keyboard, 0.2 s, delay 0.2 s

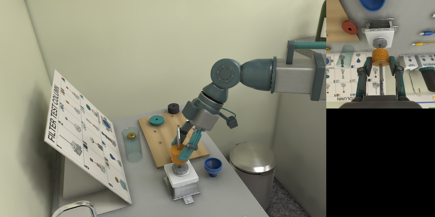R 10 466 569, -53 83 -16, 28 -1 -96, 44. Camera 600, -4 51 86, 100 8 0

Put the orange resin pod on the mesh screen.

> f2 z22
